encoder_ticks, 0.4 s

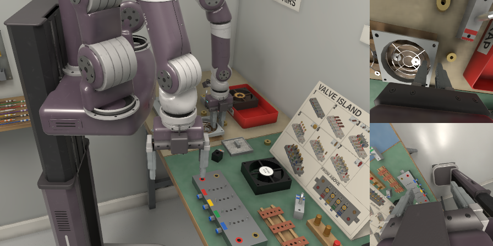R joints 45 -7 33 131 0 23 41, 218 -344 299, 0 0 -100, -100 -6 0, 94. L joints 11 42 61 71 1 5 -82, 371 246 34, 1 0 -100, 94 33 1, 24. Torso joints 911. Base. Camera 216 -926 799, 2 84 -55, 100 -1 2
2558,1971,2424,3538,2052,2304,2516,94,2168,2522,2745,2861,2054,2106,1120,24,911,0,0,2048

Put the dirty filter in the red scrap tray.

2558,1970,2424,3538,2052,2304,2516,94,2170,2498,2746,2878,2056,2110,1116,24,911,0,0,2048
